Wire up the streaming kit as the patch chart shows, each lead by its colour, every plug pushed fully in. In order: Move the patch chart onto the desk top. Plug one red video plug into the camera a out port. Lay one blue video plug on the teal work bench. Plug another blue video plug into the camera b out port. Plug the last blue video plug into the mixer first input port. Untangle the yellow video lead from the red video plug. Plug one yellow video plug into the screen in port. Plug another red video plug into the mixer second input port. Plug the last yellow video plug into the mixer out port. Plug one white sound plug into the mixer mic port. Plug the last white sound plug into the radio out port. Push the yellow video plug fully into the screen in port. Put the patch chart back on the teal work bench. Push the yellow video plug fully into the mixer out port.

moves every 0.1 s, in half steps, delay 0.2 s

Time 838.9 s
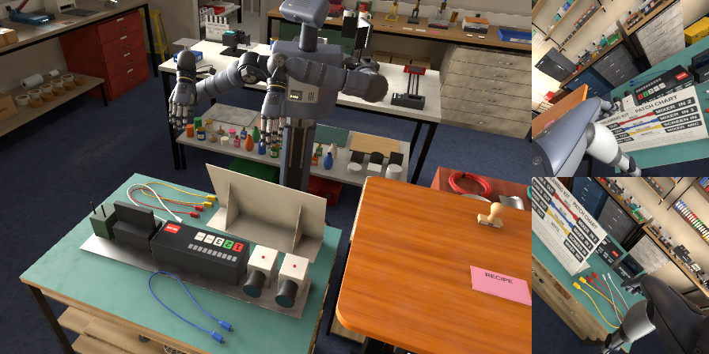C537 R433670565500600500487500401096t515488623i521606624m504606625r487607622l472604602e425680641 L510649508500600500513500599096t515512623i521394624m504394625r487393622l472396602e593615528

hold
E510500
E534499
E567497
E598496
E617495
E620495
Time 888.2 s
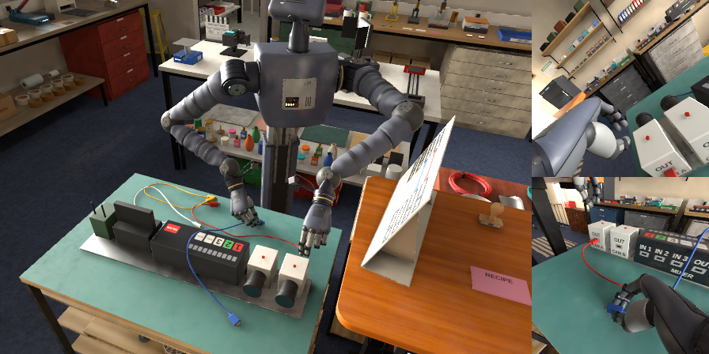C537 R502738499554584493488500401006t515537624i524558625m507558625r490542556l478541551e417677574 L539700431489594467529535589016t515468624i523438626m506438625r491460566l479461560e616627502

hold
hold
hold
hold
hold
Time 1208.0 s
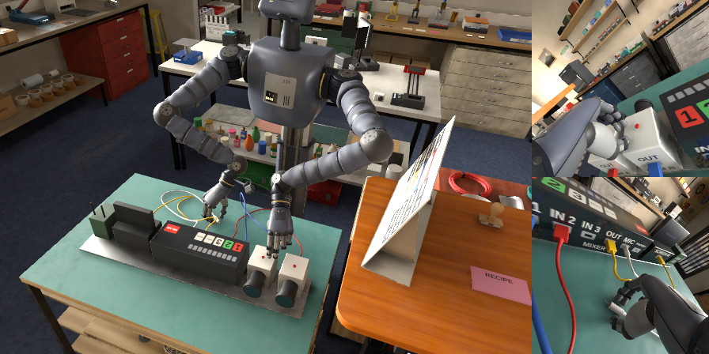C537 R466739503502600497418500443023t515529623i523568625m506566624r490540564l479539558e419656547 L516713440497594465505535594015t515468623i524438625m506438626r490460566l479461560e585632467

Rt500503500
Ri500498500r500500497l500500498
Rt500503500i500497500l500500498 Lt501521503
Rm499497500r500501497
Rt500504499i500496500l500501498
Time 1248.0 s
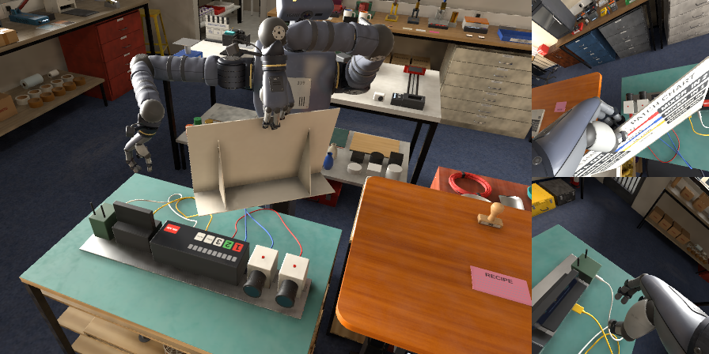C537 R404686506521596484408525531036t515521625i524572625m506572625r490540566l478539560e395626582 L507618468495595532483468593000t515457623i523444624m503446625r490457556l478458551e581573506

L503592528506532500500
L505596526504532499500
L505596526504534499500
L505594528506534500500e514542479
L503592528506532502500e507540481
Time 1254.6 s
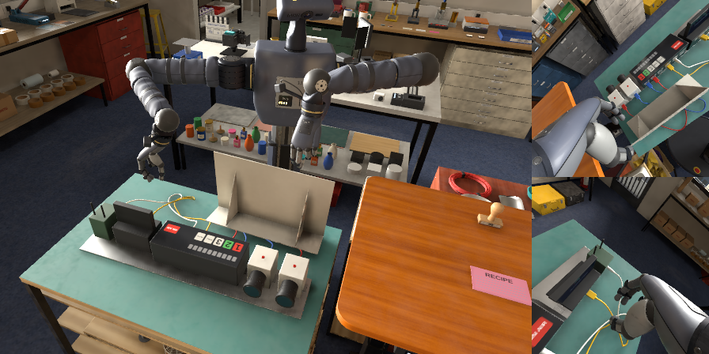C537 R418691498521597486406524525029t515526624i524570625m506570625r490540566l479539559e394625570 L535648478516591537536459584049t515485624i523422626m506421626r490460566l478461559e615589501

R575528458500488500500
R575526458501490502500e529506406
R575526458501490502500e535502408
R573530459501492502500
R568538462501496502500
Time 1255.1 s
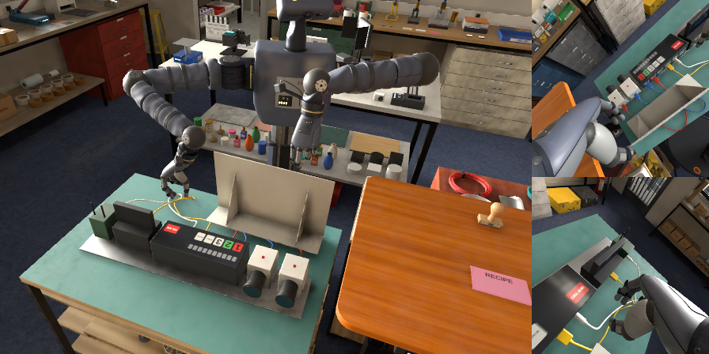C537 R439699487520597490403521515031t515524624i524570625m506570625r490540566l479539560e399627545 L535648478516591537536459584049t515485624i523422626m506421626r490460566l478461559e615589501

R556548467500504506500
R543560470501512511500
R531568475503520513500
R522568479503524513500e559538443
R514560485501520511500e546530460
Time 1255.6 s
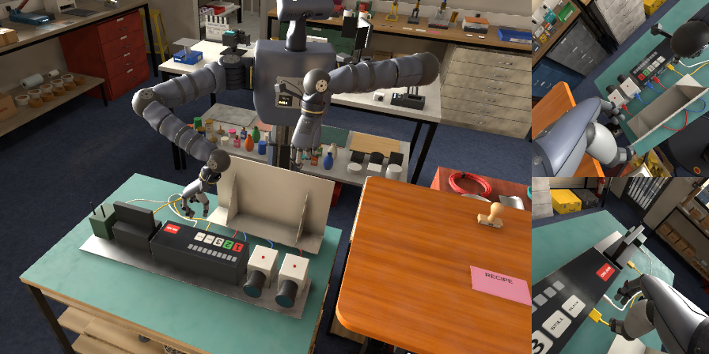C537 R454710478514599491403516517031t515524624i524570625m506570625r490540566l479539560e412633523 L535648478516591537536459584049t515485624i523422626m506421626r490460566l478461559e615588501

R507548489502514509500
R502540492501510504500
R500534494499506504500
R499520496499504502500
hold
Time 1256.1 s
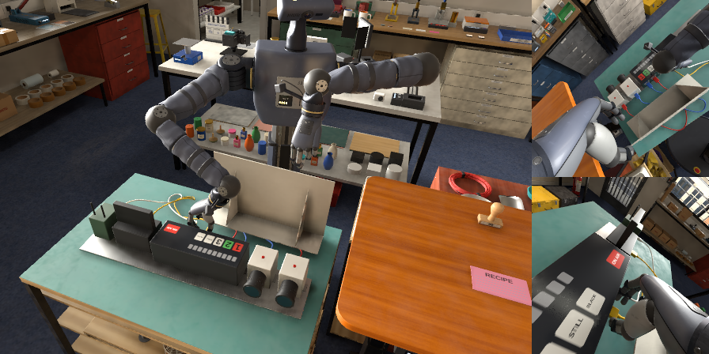C537 R457726473504600492406506534031t515524624i524570625m506570625r490540566l479539560e424642512 L535648478516591537536459584049t515485624i523422626m506421626r490460566l478461559e615588501

Rm501501500
hold
R499502502t500504500i500496500m501497500
R500502500t500505500i500495500m500496500
Ri500495500
R500500500t500499500i500495500m500496500
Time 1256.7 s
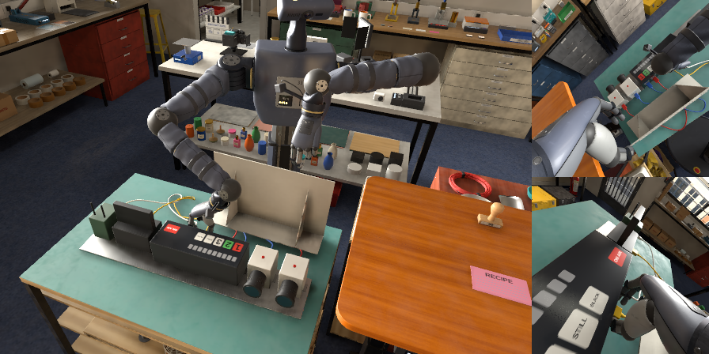C537 R457728473502600492407505535029t515524624i524569625m507568625r490540566l479539560e425643512 L535648478516591537536459584049t515485624i523422626m506421626r490460566l478461559e615589501

Rt500499500i500495500m500496501
R500500500i500495500m500496501
R500502500i500495500m500495500
Ri500494500m500494500
Rt501507499i499497499m500496499
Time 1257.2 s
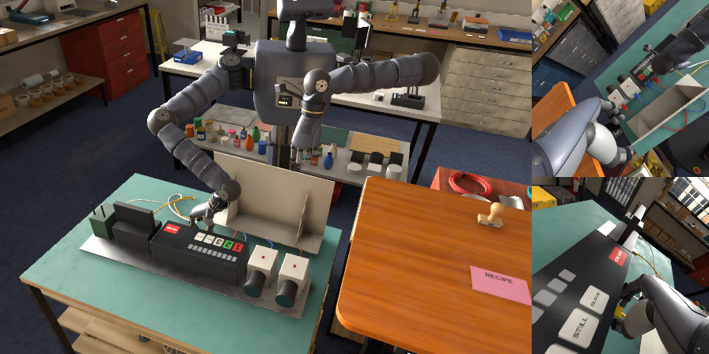C537 R457729473502600492407505535021t515526624i524561626m506562626r490540566l479539560e425644512 L535648478516591537536459584049t515485624i523422626m506421626r490460566l478461559e615589501

Rt502521494i498492496m499492495r500500497l500500498
Rt503533488i497487494m499487493
Rt503534486i497485493m499486492r500500497l501500497
Ri497483493m499484492r500500497l501501497
Rr500500497
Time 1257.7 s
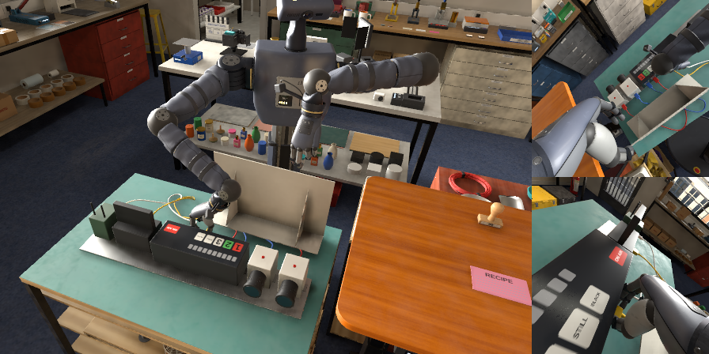C537 R457729473503600492407505535016t515528624i524559625m506559625r490540565l479539559e425644512 L535648478516591537536459584049t515485624i523422626m506421626r490460566l478461559e615589501

Rr500500497l500500498
Rr500500497l500500498
hold
R501500498r500501497l500501498
R500500494
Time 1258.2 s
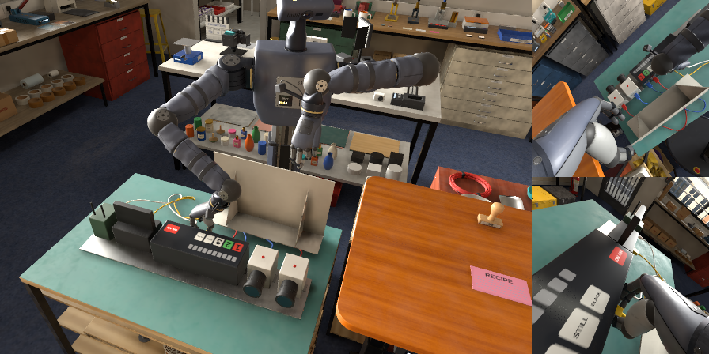C537 R457729473502600492407505535015t515529624i524559625m507559625r490540560l479540554e425644512 L535648478516591537536459584049t515485624i523422626m506421626r490460566l478461559e615589501

R501498490
R499498487t505532487r500501498l500501498
R498498483
R499496481
R499496479r499502499
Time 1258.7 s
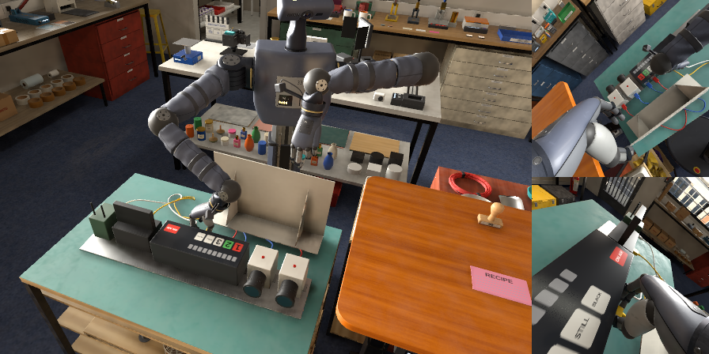C537 R457729472502600492407505535015t514529624i524559625m507560625r490541557l478541552e426644511 L535648479516591537536459584049t515485624i523422626m506421626r490460566l478461559e615589501

hold
R499502496500500500500
R501502498
hold
hold
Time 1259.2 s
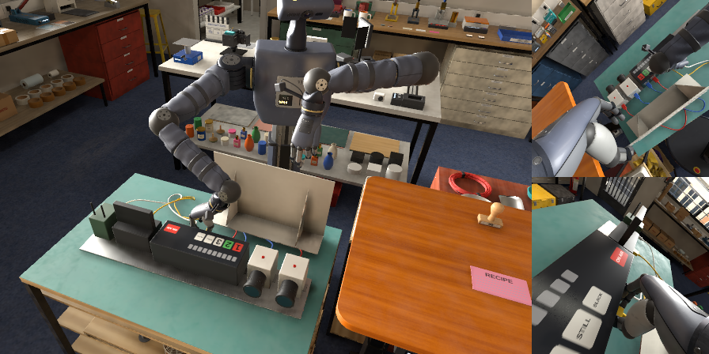C537 R457729472503600493407505536015t514529624i523559625m506560625r490543555l478542551e426644511 L535647479516591537536460584049t515485624i523422626m506421626r490460566l478461559e615589501

hold
hold
R501500496496500501500t505529490i497485494m499485493
R503500497t502514496i499493498m499493497
Rt500499500i500501500m499500500
